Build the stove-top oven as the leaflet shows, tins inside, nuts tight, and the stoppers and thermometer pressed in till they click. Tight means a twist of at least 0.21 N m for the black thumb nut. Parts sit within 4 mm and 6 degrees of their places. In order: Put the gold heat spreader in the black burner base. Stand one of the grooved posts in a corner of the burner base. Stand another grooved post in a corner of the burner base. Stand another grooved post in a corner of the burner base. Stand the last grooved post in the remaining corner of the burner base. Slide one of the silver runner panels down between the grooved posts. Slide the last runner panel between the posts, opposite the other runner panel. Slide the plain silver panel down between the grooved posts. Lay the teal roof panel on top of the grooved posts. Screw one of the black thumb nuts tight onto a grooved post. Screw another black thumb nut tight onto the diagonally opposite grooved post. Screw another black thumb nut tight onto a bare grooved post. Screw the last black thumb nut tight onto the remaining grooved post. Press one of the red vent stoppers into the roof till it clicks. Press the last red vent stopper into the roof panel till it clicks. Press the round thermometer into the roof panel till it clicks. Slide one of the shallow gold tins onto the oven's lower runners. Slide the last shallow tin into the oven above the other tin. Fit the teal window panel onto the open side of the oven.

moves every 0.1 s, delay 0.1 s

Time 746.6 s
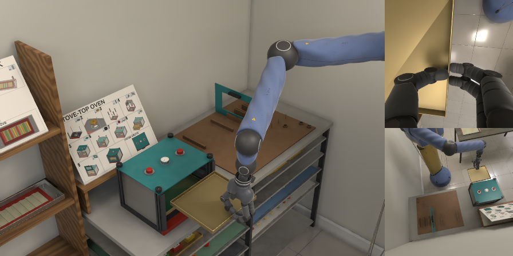C533 R535829596490599509572514432000t500489658i515509660m485509659e585699679

hold
hold
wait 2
R502499500
R502499501
hold
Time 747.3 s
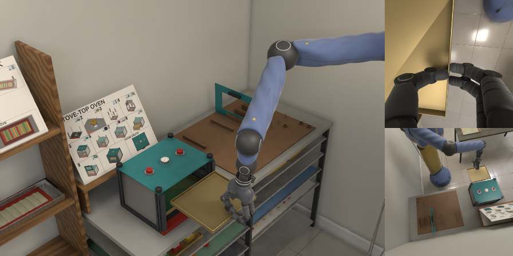C533 R535829596489599509572514432000t500489658i515509660m485509659e585699680

hold
hold
R497499502499501499500
R492499505498501497500
R488499509498501496500
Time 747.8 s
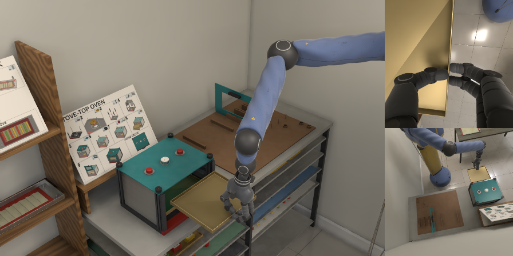C533 R534829597491599507572512431000t500489658i515509660m485509659e585700681

R487499511498500497500i500485490m500485490
R481499518
R475499525
R471499529
R469499531
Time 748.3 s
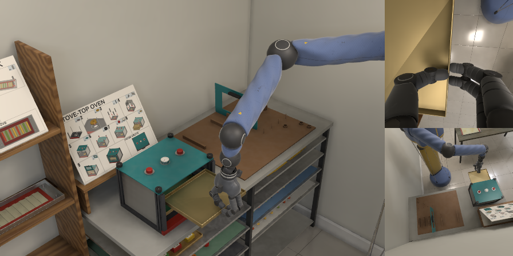C533 R523830607495600505572507431000t500489658i515509660m485509659e585701685

R469499531
R470498529
R475499524
R480499519
R485500514e498503492
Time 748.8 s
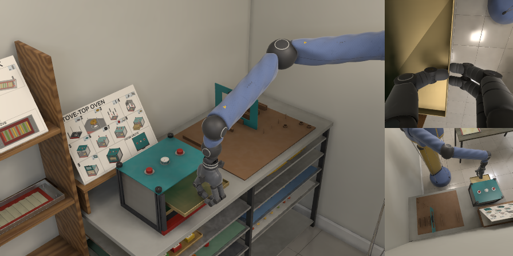C533 R508830622495600504572506431000t500489658i515509660m485509659e585701687

R487501512e499502492
R489501510
R490501510
R494500506
hold
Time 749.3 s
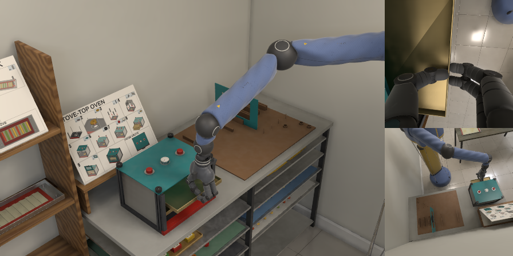C533 R501832628495600504572507431000t500489658i515509660m485509659e585702686

R501498499
hold
hold
R501496499506500505500t500511493i500488492m500488492
R501494500511500509500t500504498i500496498m500496498
R500494500513500512500t500499500i500501500m500501500
